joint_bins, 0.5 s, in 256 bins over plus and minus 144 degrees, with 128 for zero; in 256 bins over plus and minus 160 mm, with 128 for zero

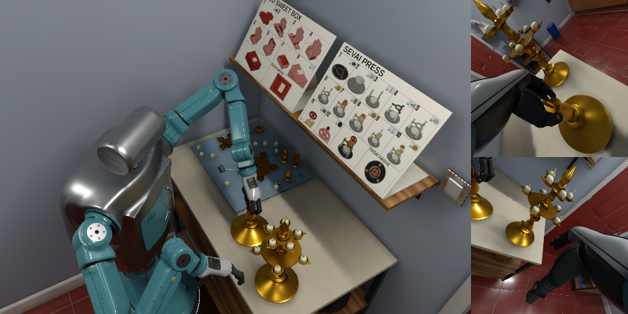R joints 67 45 -30 129 65 -102 34, 461 -194 248, 0 0 -100, 90 43 0, 96, tips 15 -12 123, 21 106 124, 4 106 125. L joints 139 53 -139 129 74 -30 37, 449 170 154, 0 0 -100, -71 71 0, 31, tips 15 -24 125, 24 -70 125, 6 -70 126. Torso joints 246. Base. Camera 697 -719 1347, -23 67 -71, 95 32 -1

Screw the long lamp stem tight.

128 128 128 128 128 128 128 255 128 128 128 128 128 128 128 128 128 112 132 147 117 162 117 70 38 128 118 126 127 131 127 128 131 127 128 128 128 128
